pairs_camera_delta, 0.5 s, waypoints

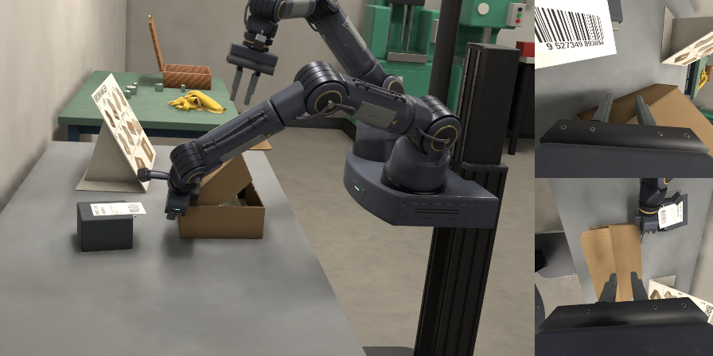R -65 -191 1583, -30 92 24, -94 -25 -22, 24. L -226 68 1588, -28 45 85, 7 -87 49, 40. Base. Camera 1392, 8 -96 -28

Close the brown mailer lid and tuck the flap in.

R: position x=-1 y=+7 z=+3 rotation rx=-0.1 ry=-0.1 rz=+0.0 grip=+40 | L: position x=+0 y=+0 z=+1 rotation rx=-0.5 ry=-0.4 rz=+0.2 | base forward=+0 left=+0 turn_left=+0.0
